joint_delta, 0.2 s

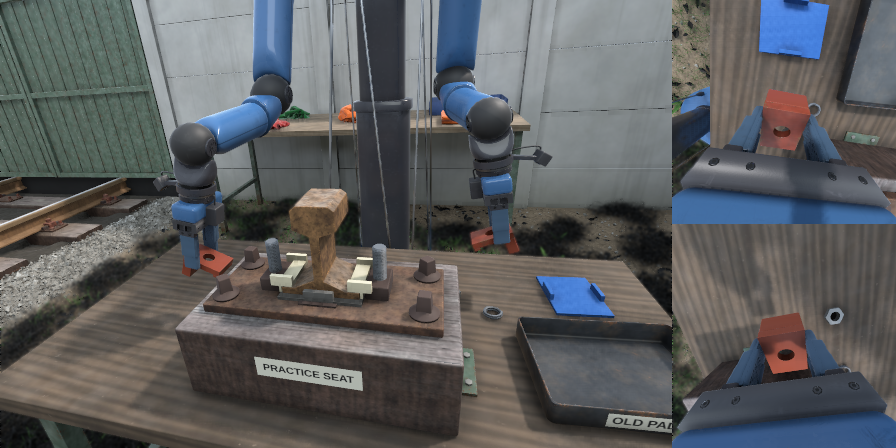R joints 2 12 76 -10 -88 -93, 506 -271 147, 0 -17 -99, -100 -2 1, 56. L joints 11 -17 107 -10 -88 -100, 326 302 148, 0 17 -99, 100 2 0, 56. Torso joints 820. Base. Camera 1072 192 486, -87 -27 -40, -27 96 -7

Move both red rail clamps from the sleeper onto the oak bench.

R510515374477613514490 L532489403479615491490 B500500500
